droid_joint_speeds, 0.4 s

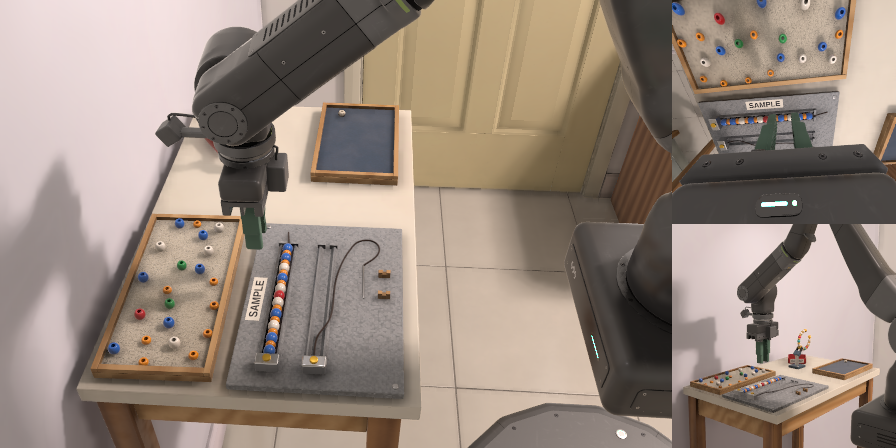R joints -3 46 82 0 52 2, 590 -39 81, -1 0 -100, 1 -100 0, 20. Torso joints 484. Base. Camera 443 575 637, 6 -75 -66, -100 -7 0

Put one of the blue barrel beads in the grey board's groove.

[0.02, 0.38, -0.52, 0.00, 0.15, -0.02, 0.82, 0.000, 0.000, 0.000, 0.000]
